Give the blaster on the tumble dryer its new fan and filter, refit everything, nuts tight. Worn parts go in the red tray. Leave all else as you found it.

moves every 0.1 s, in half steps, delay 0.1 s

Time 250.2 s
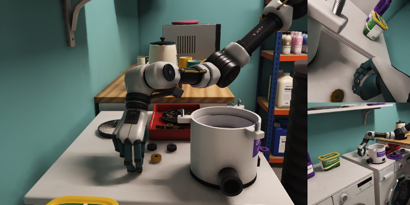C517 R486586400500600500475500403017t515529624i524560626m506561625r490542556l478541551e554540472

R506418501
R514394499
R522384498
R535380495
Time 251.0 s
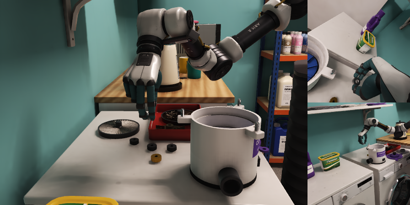C517 R499548398499600500475500403017t515529624i524560626m506561625r490542556l478542550e549535477

R604430488
R616448489
R622464490
R619482494
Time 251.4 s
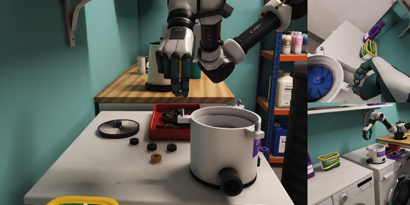C517 R519537396499600500474500403017t515529624i524560626m506561625r490542556l478542550e553539474

R613498497
R592516501
R562528502
R532534503
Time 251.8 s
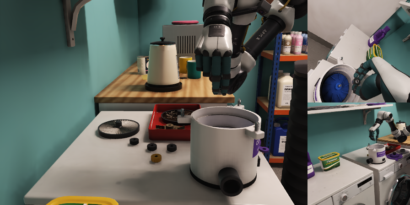C517 R537540396499600500474500403017t515529624i524560626m506561625r490542556l478542550e562548471

R514534501
R506524501
R502512500
hold
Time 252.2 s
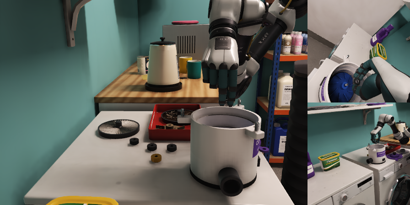C517 R538545396500600500474500403017t515529624i524560626m506561625r490542556l478542550e565551473

hold
hold
R504518498
R502536496
R502550496
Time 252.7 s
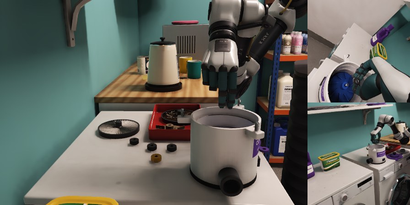C517 R538549396500600500475500403017t515529624i524560626m506561625r490542556l478542550e567553474

R502544498
R504538500
R504528500
R502514500
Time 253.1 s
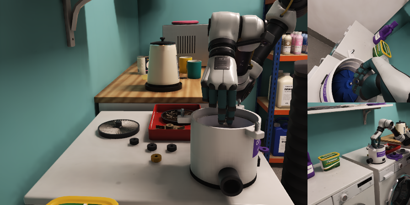C517 R538557395500600500475500403017t515529624i524560626m506561625r490542556l478542550e570556476

hold
R502498500
hold
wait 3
R502500500
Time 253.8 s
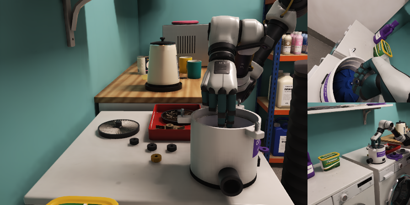C517 R538558395500600500475500403017t515529624i524560626m506561625r490542556l478542550e571556477

R502504500
R502508502
R502510500500502500500
R502510500
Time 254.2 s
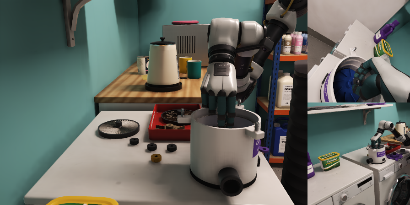C517 R538560395500600500474500403017t515529624i524560626m506561625r490542556l478542550e571556478

R504508500
R504508500
R502508500
R502510500
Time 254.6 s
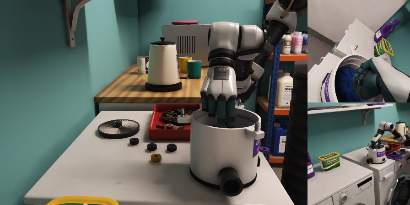C517 R538562395500600500474500404017t515529624i524560626m506561625r490542556l478542550e572557478

R502508500
R504508500
R502508500
R502510500
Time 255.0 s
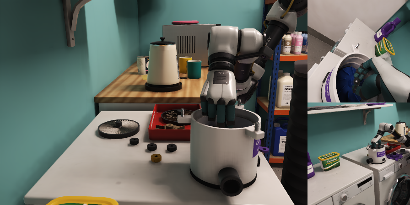C517 R538564396500600500474500403017t515529624i524560626m506561625r490542556l478542550e573558479

R502508500
R504504500
R502496500t500512497i499494498m500496499r500501500
hold
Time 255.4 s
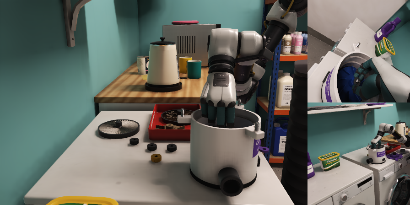C517 R538565395500600500474500404016t514529624i524560626m506561625r490543556l478542550e574558479

hold
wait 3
Rt501507499i499496499m500497499
R504498500500498500500t500502500i500499500m500499500
Rt500499500i500502500m500502500
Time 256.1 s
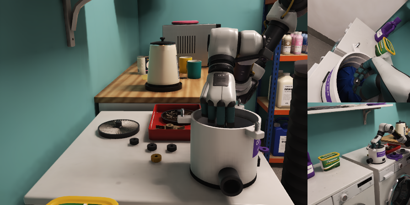C517 R538565395500600500474500403017t514529624i524560626m506562625r490543556l478542550e573558479

Rt500497500i500504500m500504500
Rt500494500i500509500m500507500r500499501l500500501
Rt501491500i500512500m500509500r500497503l500498504
R502496498t501496500i500508500r500498506l501497504
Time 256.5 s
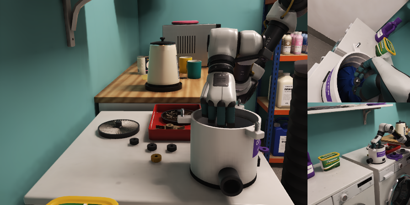C517 R538565396500600500475500403028t514524624i524567626m506567625r490542557l478542551e573558479

Rr500499506l501499503
Rr500500503
R502492500r500500502l500500502
R502478500r500500502e498482502
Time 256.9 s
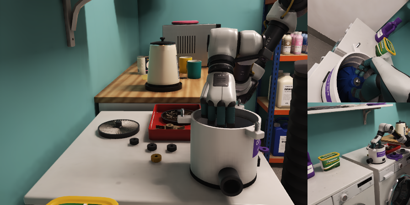C517 R538565395500600500475500403036t514521624i524573626m506573625r490541562l479540555e573558479

R502460500e500464502
R504442500r500500502l500500502e500448500
R504440500r500500502e500446500
R504444500e500448502
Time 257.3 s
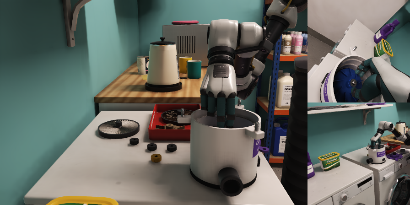C517 R538557395500600500475500403036t514521624i524573626m506573625r490540565l478540557e573550478

R502450500l501500501e500450502
R502456500l501500501e500452504
R502456500e500454504
R502458500l500500501e502456504
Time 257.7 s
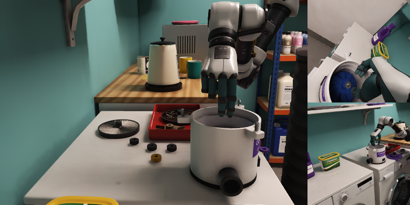C517 R538548396500600500475500403036t514521624i524573626m506573625r490540566l479540559e573541478

R504470500e505462507
hold
hold
R502502500
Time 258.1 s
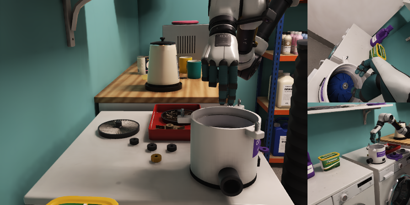C517 R538543395500600500475500403036t514521624i524573626m506573625r490540566l479539559e575536479

hold
hold
R489494513t501498500i500502500m500502500
R475496530
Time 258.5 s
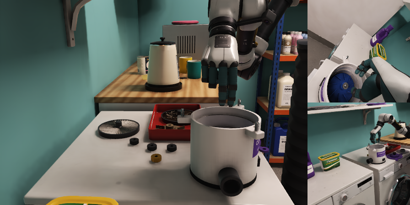C517 R538544396500600500475500403037t514521624i524573626m506573625r490540566l479539559e574536480

R447502553
R425508563500502500500
R405512567
R398514558
